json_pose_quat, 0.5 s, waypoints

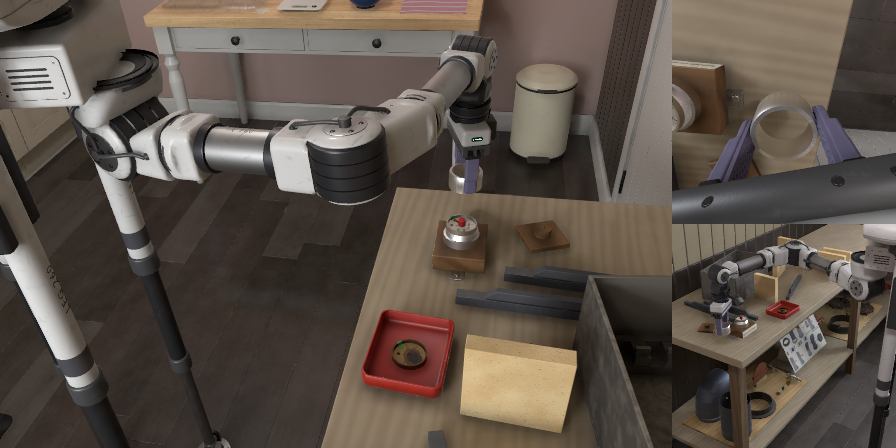R 755 164 875, 0 0 -100, -13 99 0, 58. Base. Camera 609 -795 1489, -8 80 -59, 100 5 -7
{"arm": {"position": [0.755, 0.164, 0.875], "rotation": [0.002, -0.064, 0.998, 0.002], "gripper": 0.058}, "base": [0.000, 0.000, 0.000]}

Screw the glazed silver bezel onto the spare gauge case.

{"arm": {"position": [0.739, 0.070, 0.908], "rotation": [0.000, -0.130, 0.992, 0.000], "gripper": 0.048}}
